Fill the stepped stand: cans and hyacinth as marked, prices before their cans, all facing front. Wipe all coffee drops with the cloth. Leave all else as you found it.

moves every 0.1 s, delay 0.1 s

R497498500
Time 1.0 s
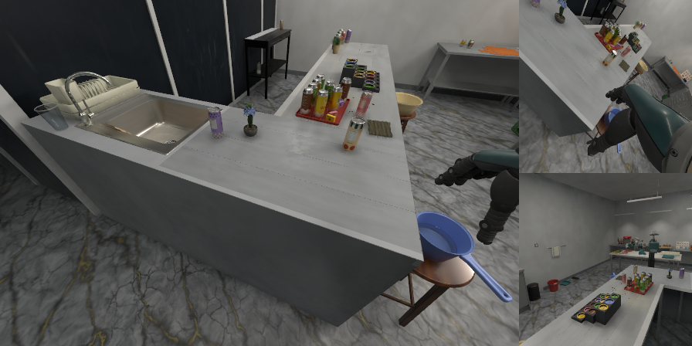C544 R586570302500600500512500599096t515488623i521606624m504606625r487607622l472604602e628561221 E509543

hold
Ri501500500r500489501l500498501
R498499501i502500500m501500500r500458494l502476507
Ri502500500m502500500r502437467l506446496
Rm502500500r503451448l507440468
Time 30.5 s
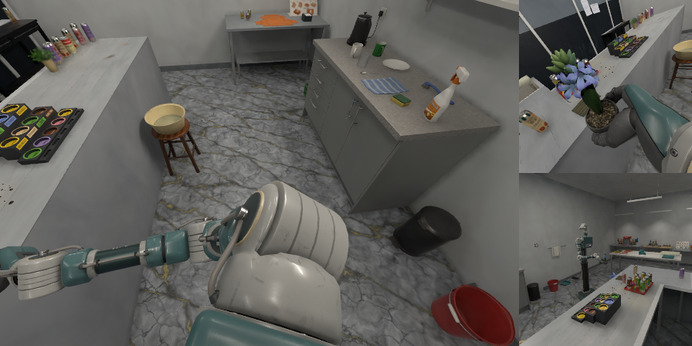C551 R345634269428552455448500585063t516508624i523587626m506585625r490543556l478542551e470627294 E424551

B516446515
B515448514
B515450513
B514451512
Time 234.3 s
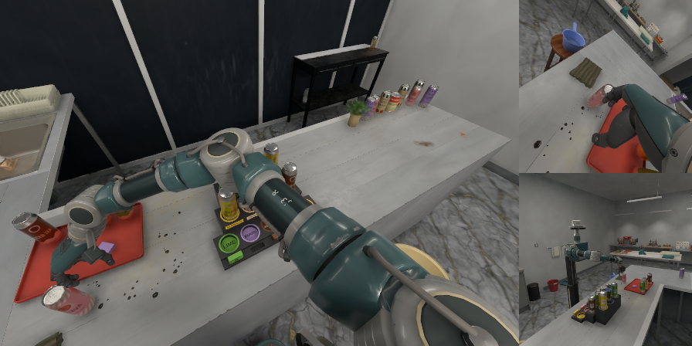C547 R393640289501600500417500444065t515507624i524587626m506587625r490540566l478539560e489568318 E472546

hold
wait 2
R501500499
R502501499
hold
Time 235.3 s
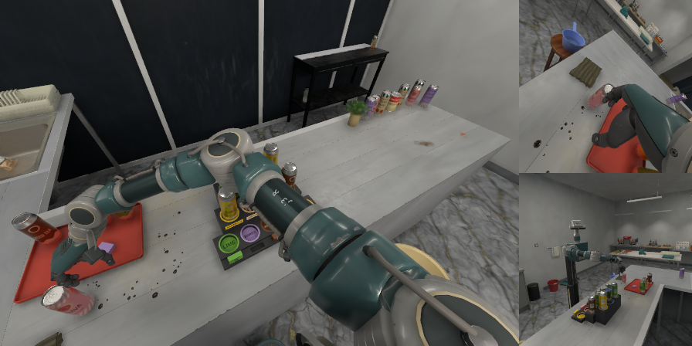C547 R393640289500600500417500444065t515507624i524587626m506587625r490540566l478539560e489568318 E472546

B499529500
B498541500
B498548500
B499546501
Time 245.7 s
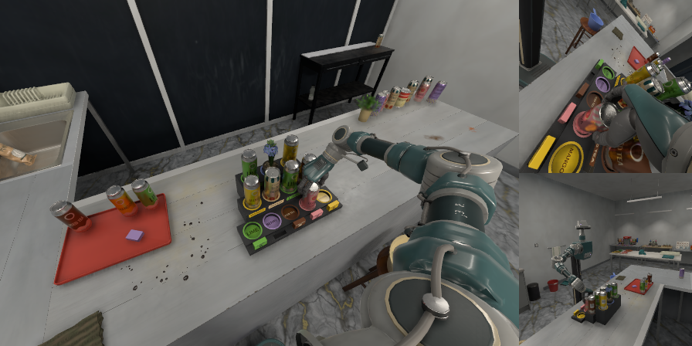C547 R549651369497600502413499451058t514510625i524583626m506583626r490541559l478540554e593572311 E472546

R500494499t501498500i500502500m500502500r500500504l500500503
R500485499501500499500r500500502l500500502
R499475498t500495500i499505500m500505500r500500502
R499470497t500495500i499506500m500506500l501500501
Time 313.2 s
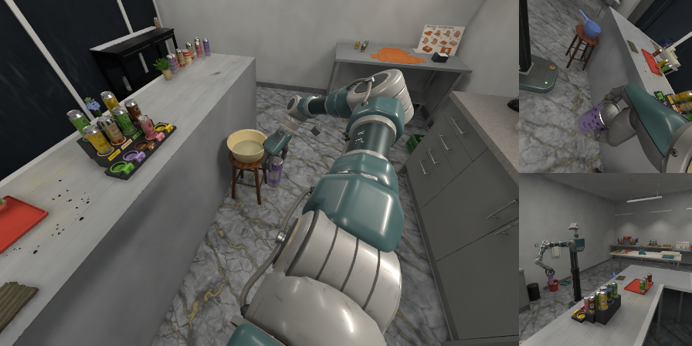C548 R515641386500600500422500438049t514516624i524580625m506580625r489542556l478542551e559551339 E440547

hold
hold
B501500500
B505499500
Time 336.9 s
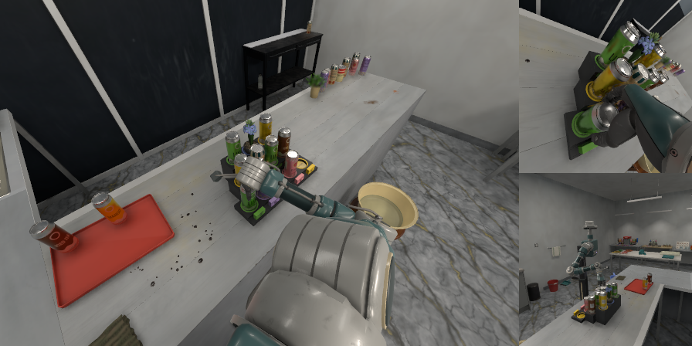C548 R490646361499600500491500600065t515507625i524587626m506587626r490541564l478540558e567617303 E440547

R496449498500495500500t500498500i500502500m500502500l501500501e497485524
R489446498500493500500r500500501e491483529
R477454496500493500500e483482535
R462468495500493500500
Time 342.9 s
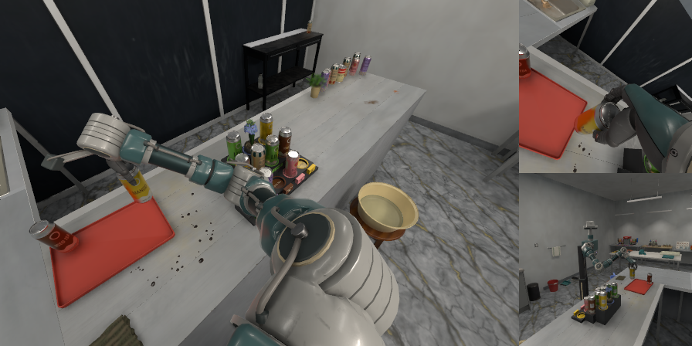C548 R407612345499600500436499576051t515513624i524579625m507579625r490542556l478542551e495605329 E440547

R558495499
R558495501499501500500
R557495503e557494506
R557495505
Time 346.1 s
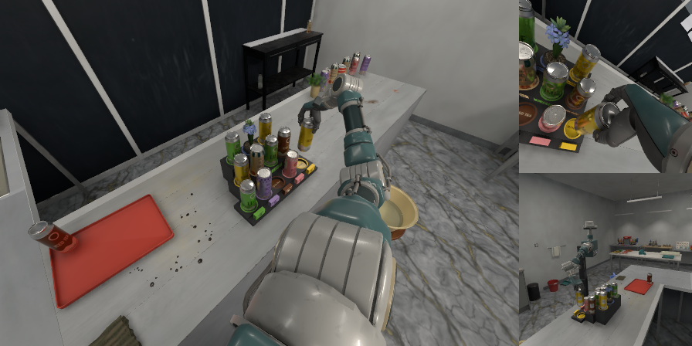C548 R549627422500600500442500582051t515513624i524579625m507579625r490542556l478542551e563599324 E440547

R499535498500501500500
R499525498
R499512498
R500503498
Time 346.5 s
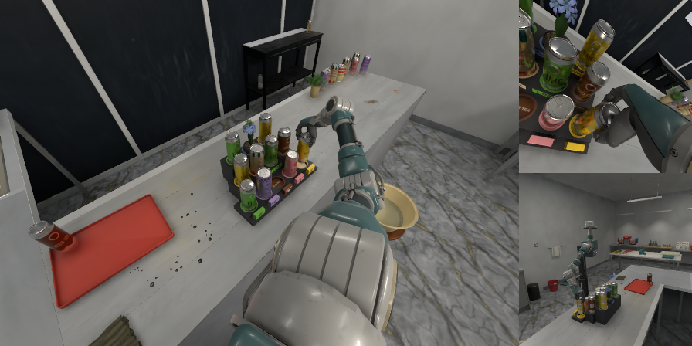C548 R549641422500600499443501582051t515513624i524579625m507579625r490542556l478542551e562603322 E440547

hold
hold
hold
hold
R499500497501500499500
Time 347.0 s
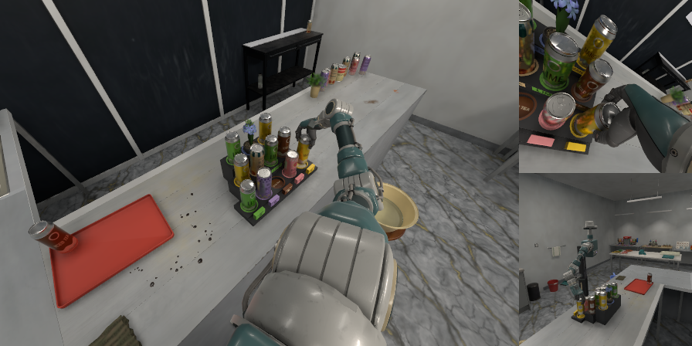C548 R549641422500600500443500582051t515513624i524579625m507579625r490542556l478542551e562603322 E440547

R498502497501500498500
R499505497
R499505498
R500507498
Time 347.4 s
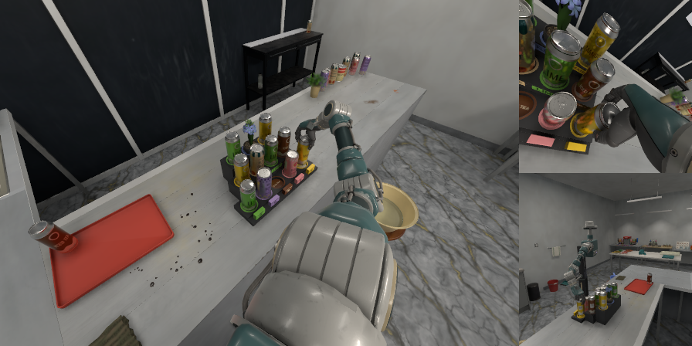C548 R548642422502600500443501582051t515513624i524579625m507579625r490542556l478542551e562604322 E440547

R500508498
R500507498
R499505498
hold
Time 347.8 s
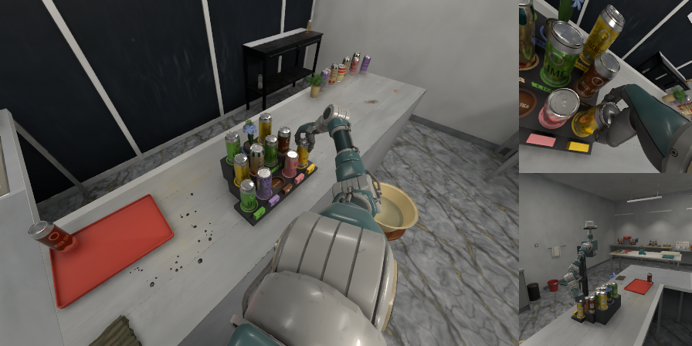C548 R548647422502600500443501582051t515513624i524579625m507579625r490542556l478542551e561605321 E440547

hold
hold
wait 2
R500499498t501512499i499495500m500493499
Rt499500500i500499500m500499500
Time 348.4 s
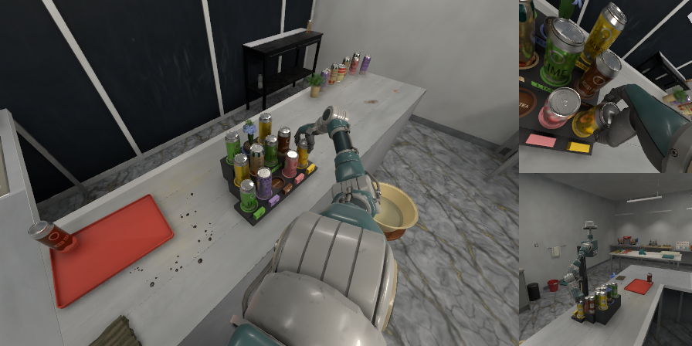C548 R548647422502600500443501582051t515513624i524579625m507579626r490542556l478542551e561605321 E440547

Rt500499500i500501500m500501500
Rt500499500i500502500m500502500
Rt500499500i500502500m500502500
Rt500498500i500503500m500502500
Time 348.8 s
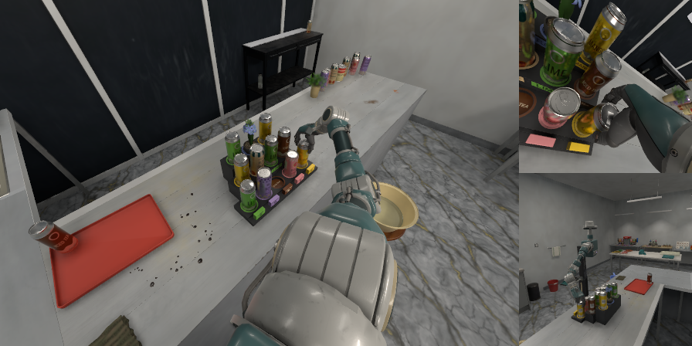C548 R548647422502600501443501582055t515511625i524581625m507581626r490542556l478542551e561605321 E440547

Rt500497500i500504500m500504500r500500503l501498502
Rt500498500r500499504l500499502
Rr501497505l501498505
Rr500499506l500499504
R500494498t500498500i500502500m500502500
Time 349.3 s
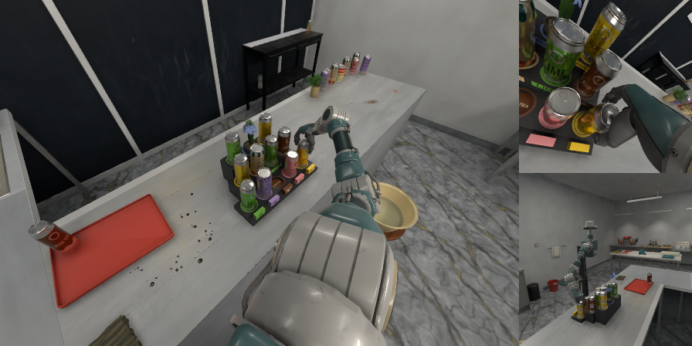C548 R548647422502600500443501582062t515508625i524585625m507585626r490540560l478540554e561605321 E440547

R500484498r500501503l500500502
R499472498501500500500t500496500i500504500m500504500r500500502
R499462498t500497500l500500502
R499456498
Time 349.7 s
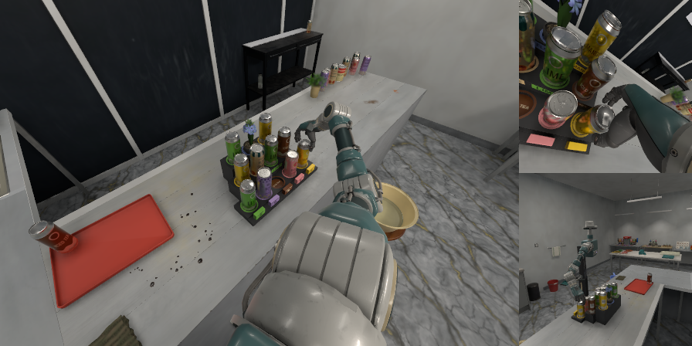C548 R548640422502600501443500582068t515505625i524588626m507588626r490540565l478539558e563603322 E440547

R500452498l501500501
R499450499
R499450498
R499454498
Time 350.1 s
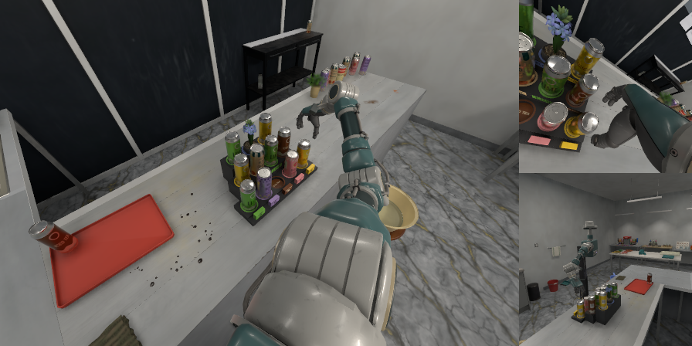C548 R548620422502600501443500582070t515504625i524589625m507590626r490540566l479539559e564596325 E440547

R500459498
R500467499
R499475499
R499484498
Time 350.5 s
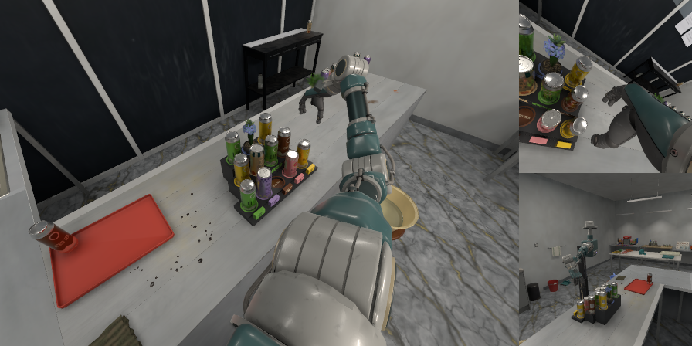C548 R549606422502600501443500582070t515504625i524589625m507590626r490540566l479539559e565591328 E440547

R499492498
hold
hold
hold
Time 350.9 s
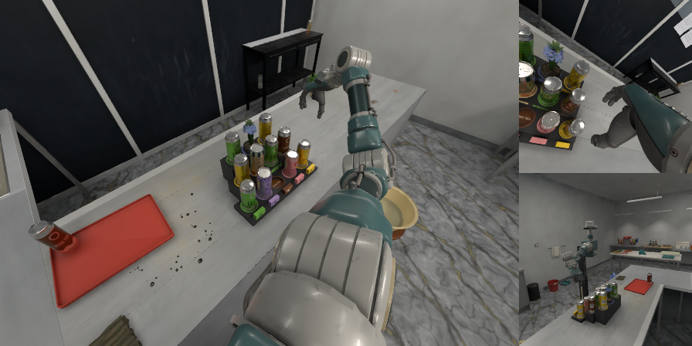C548 R548602422502600501443500582070t515504625i524589625m507590626r490540566l479539559e565589329 E440547

hold
hold
R500500497
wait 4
B501501504
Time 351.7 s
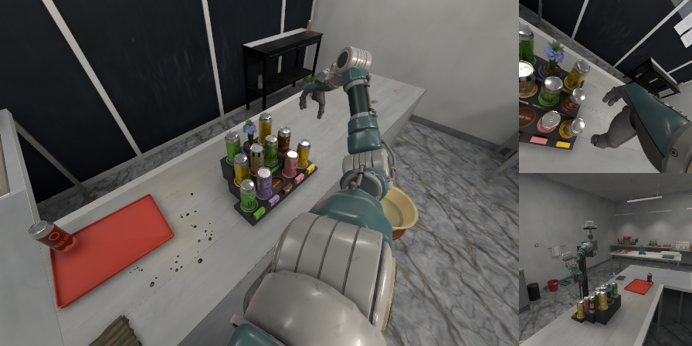C548 R548603422502600501443500582070t515504625i524589625m507590626r490540566l479539559e565589329 E440547

B502502513
B503503524
R497499499500500500500 B504504534
B505505542
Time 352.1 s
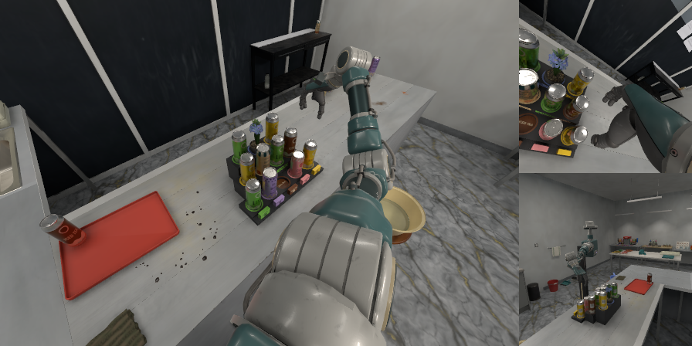C548 R548602422502600501443500582070t515504625i524589625m507590626r490540566l479539559e564589329 E440547

B506506551
B507508559
B508509566
B509510572
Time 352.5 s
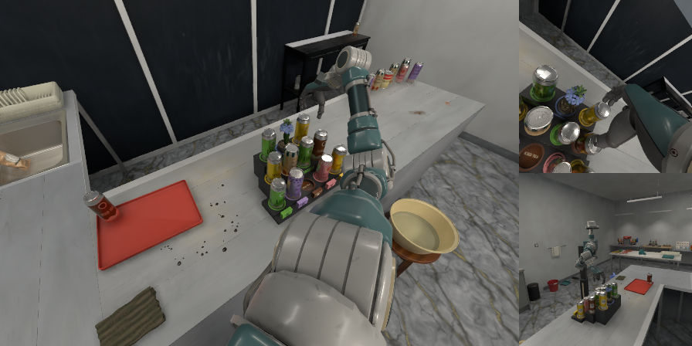C548 R548603422502600501443500582070t515504625i524589625m507590626r490540566l479539559e564589329 E440547

B509510577
B509510581
B509511584
B510511586
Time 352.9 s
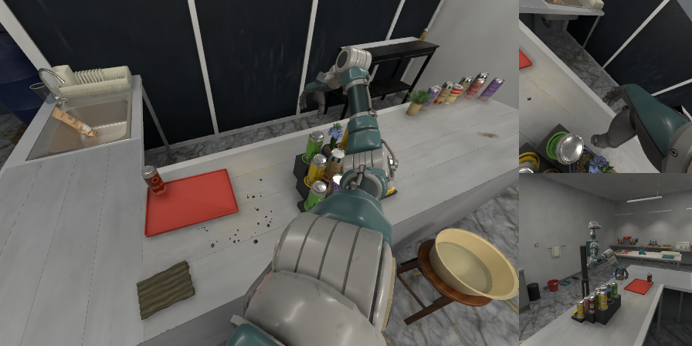C548 R548603422502600501443500582070t515504625i524589625m507590626r490540566l479539559e564589329 E440547

B510511587
R499499497 B510511586
B510511584
B510511581
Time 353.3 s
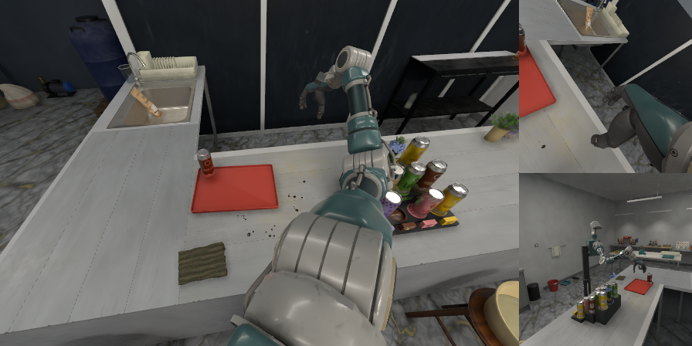C548 R548603421502600501443500582070t515504625i524589625m507590626r490540566l479539559e569589327 E440547

B509510577
B508510573
B508509567
B507508560
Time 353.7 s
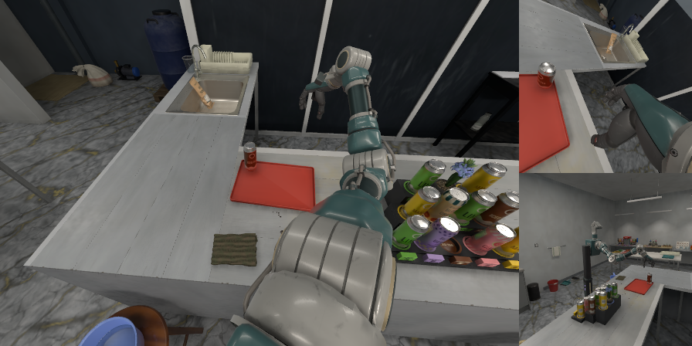C548 R548603421502600501443500582070t515504625i524589625m507590626r490540566l479539559e565589329 E440547

B506506551
B505505543
B504504534
B503503525
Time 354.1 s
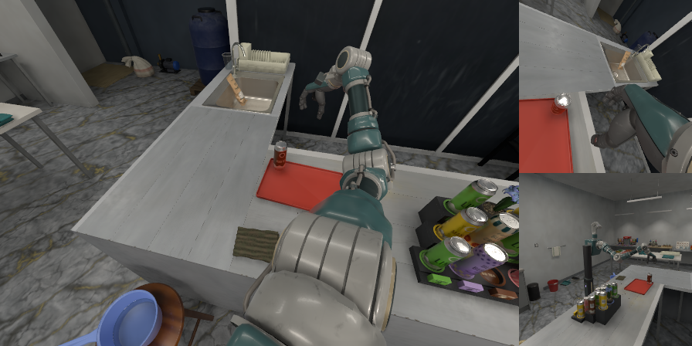C548 R548603422502600501443500582070t515504625i524589625m507590626r490540566l479539559e565589329 E440547

B502502514
hold
hold
hold
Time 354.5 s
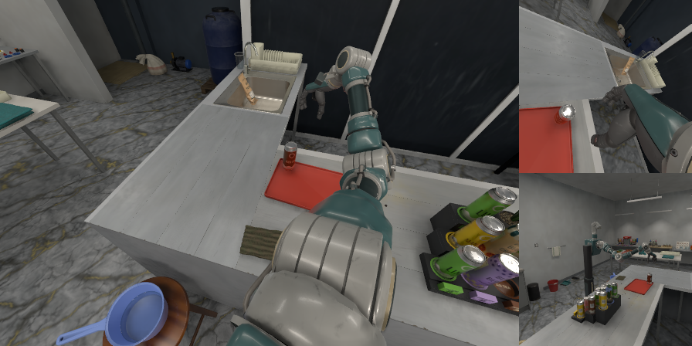C548 R548603422502600501443500582070t515504625i524589625m507590626r490540566l479539559e565589329 E440547

hold
hold
R495509498500502500500
R491521499500505500500
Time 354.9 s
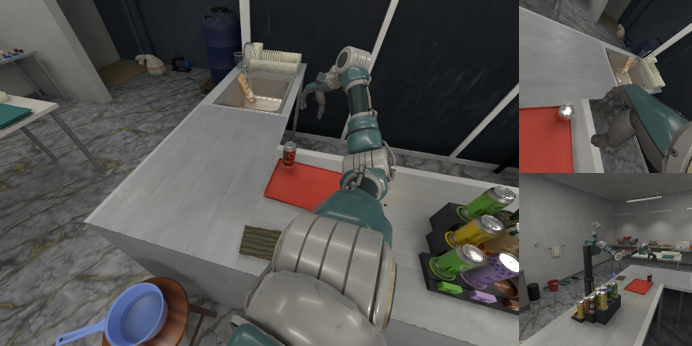C548 R548603422502600501443500582070t515504625i524589625m507590626r490540566l479539559e565589329 E440547

R487533500500508501500
R484539500500510501500
R481544500500511501500
R480545500500511501500
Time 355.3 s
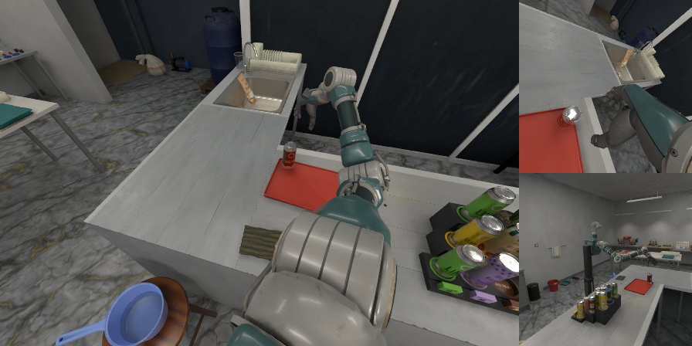C548 R543617422501600500454500589070t515504625i524589625m507590626r490540566l479539559e564596326 E440547

R482542500500510501500
R485537499500508500500
R488528499
R492520499
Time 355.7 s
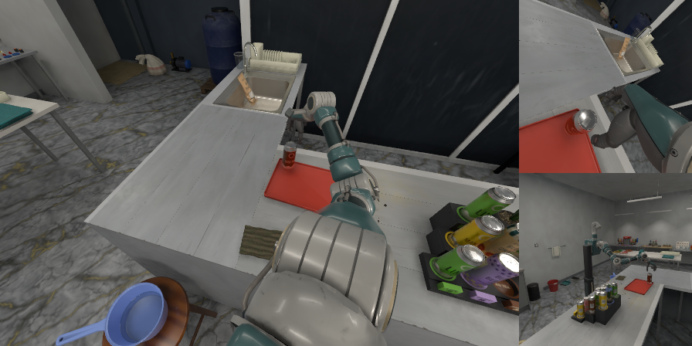C548 R535635422500600500465501594070t515504625i524589625m507590626r490540566l479539559e560606322 E440547

R496509499
R499503498
hold
R500499498
hold
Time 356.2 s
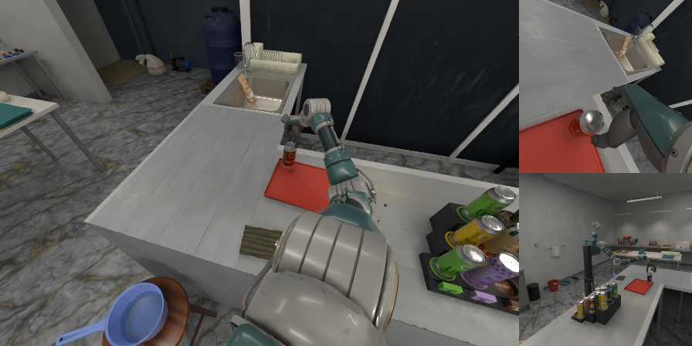C548 R534638423500600500465500594070t515504625i524589625m507590626r490540566l479539559e559607321 E440547

hold
hold
R500498499
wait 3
R499507495
R498515492
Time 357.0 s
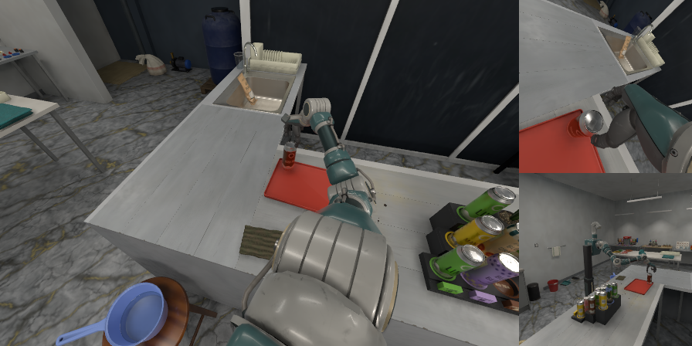C548 R534637423500600500465500594070t515504625i524589625m507590626r490540566l479539559e559606322 E440547

R499523492
R499524495501500501500t500502500i500498500m500497500
R500523497t500507500i500492500m500492500
R499517498t500511500i500488500m500488500
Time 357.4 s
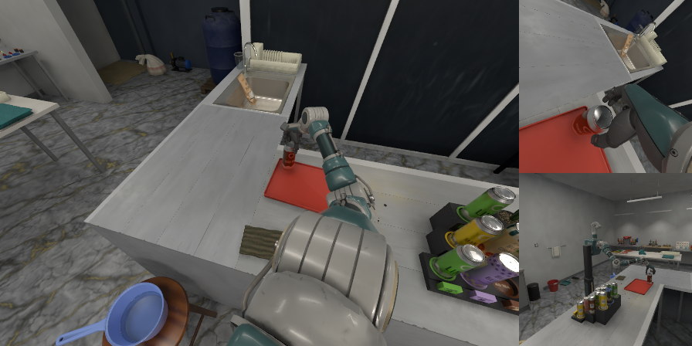C548 R534646421500600500465500594069t515504625i524589625m507589626r490540566l479539559e558610319 E440547

R500509498t500511500i500488500m500488500
R500503498t500505500i500495500m500494500
Rt500503500i499498500m500498499
Rt501512499i499495499m499495498r500500498l500500499
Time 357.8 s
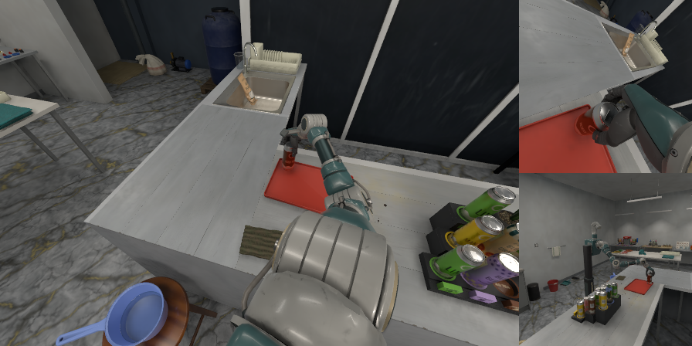C548 R534650421499600501465499594053t515511625i524579626m507578626r490540566l479539559e558612318 E440547

Rt501520497i499491498m499491497r500500497l500500497
Rt501522496i499490498m500490497r500500497
R500498498t501523496i499487498m500488497r500500497l501500498
R500488498r500500497l501501498
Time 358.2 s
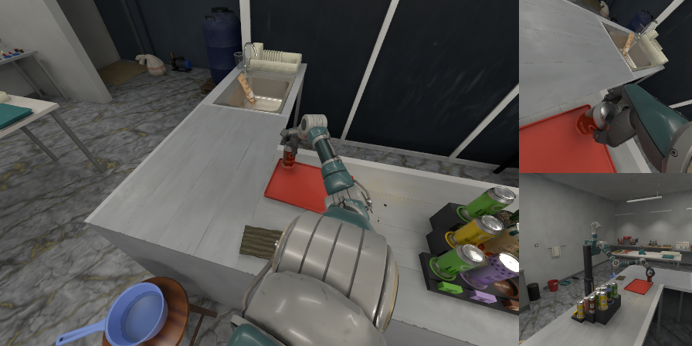C548 R534650421499600500465500594050t515513624i524579625m506578625r490540562l479540556e558612318 E440547

R500476499500500500500r500500497l501501498
R499460499500500500500r500500497l500500498
R499450498r500501497l500500498
R499445498
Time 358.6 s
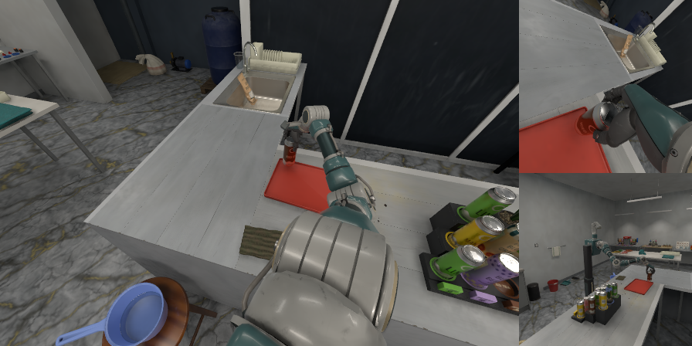C548 R533638420500600500465500594050t515513624i524578625m506578625r490540559l479540553e560608319 E440547

R500443499r500501498l500501498
R500444499
R500444499e505473516
R500444498r499501499l500501499
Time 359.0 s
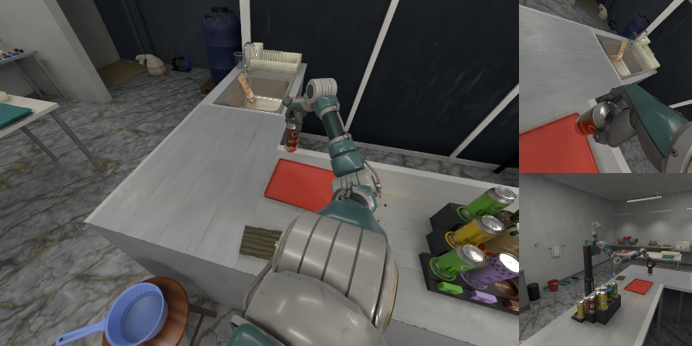C548 R533615420500600500465500594050t515513624i524578625m506578625r490541557l478541552e562599325 E440547

R500444498
R499444498
R499445498r500502499
R500449498
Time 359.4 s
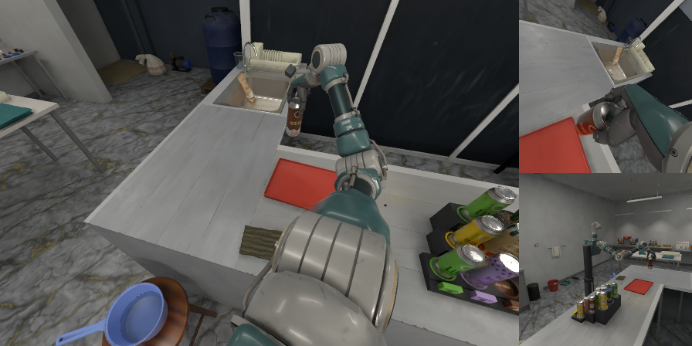C548 R533593420500600500465500594050t515513624i524578625m506578625r490542556l478542551e562588331 E440547

R500456498
R500466498
R500474498
R500486497
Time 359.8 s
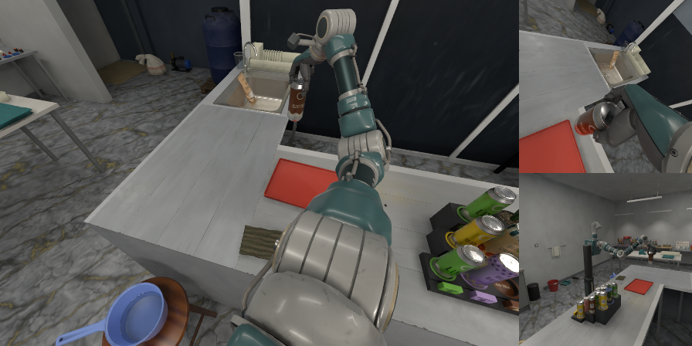C548 R533579420500600500465500594050t515513624i524578625m506578625r490543556l478542551e561579335 E440547

hold
hold
R501498498
B500500499
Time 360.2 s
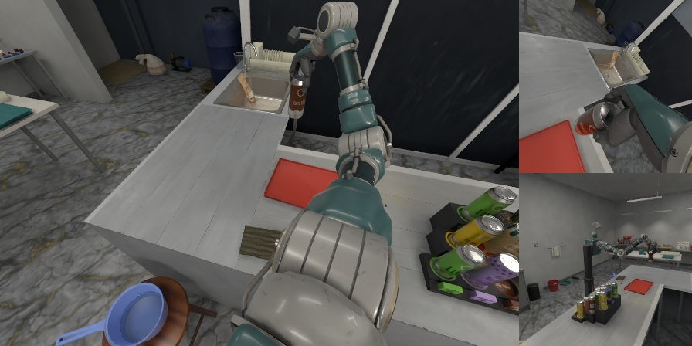C548 R533578420500600500465500594050t515513624i524578625m506578625r490543556l478542551e561579335 E440547

B500500495
B500500487
B500500477
B500500467
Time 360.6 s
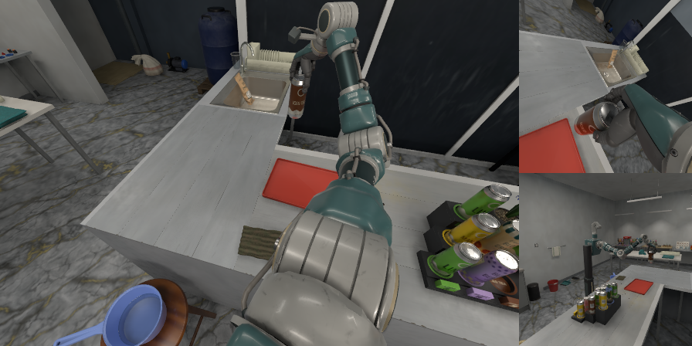C548 R534578420500600500465500594050t515513624i524578625m506578625r490543556l478542551e561579335 E440547

B500499459
B500499450
B500499443
B500500435
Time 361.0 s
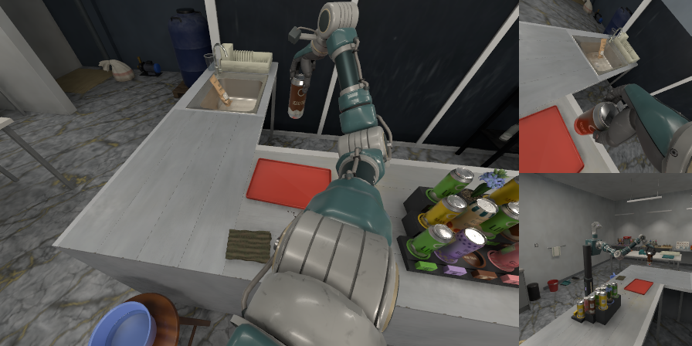C548 R534578420500600500465500594050t515513624i524578625m506578625r490543556l478542551e561579335 E440547

B500500430
B500500424
R500498497 B500499420
B500499417
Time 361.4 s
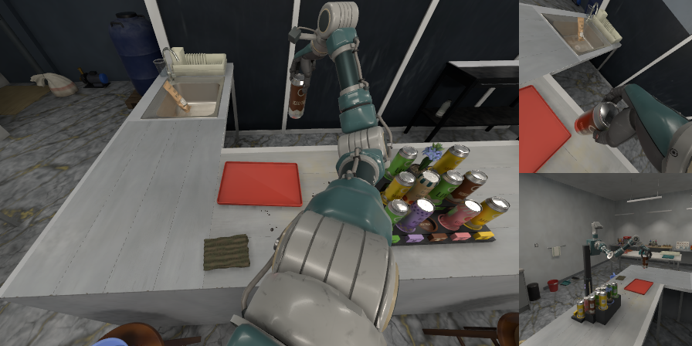C548 R534578420500600500465500594050t515513624i524578625m506578625r490543556l478542551e557579336 E440547

B500499415
B500500414
B500499413
B500499414
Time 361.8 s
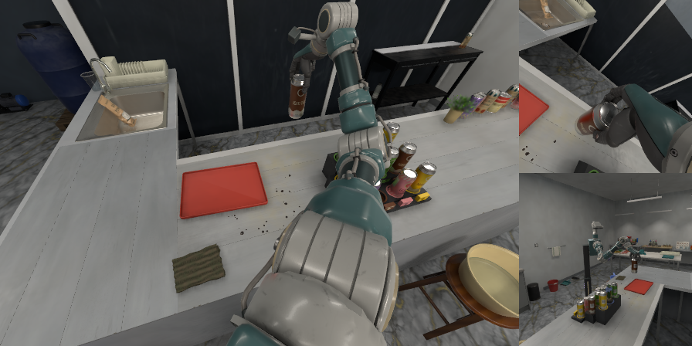C548 R533578420500600500465500594050t515513624i524578625m506578625r490543556l478542551e557579336 E440547

B500499417
B500500421
B500500425
B500499430
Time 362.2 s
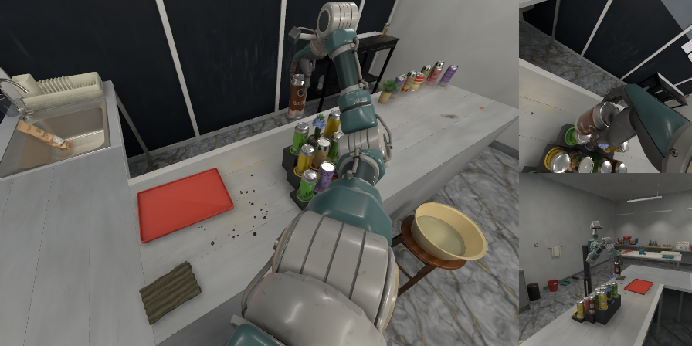C548 R533578420500600500465500594050t515513624i524578625m506578625r490543556l478542551e560579335 E440547

B500499436
B500499444
B500500451
B500500460
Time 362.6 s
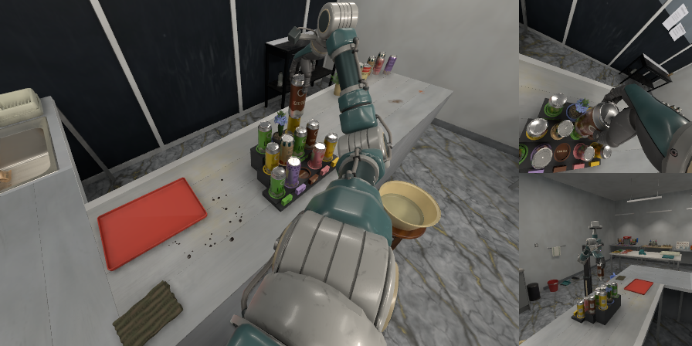C548 R533578420500600500465500594050t515513624i524578625m506578625r490543556l478542551e560579335 E440547

B500500468
B500500478
B500500488
hold
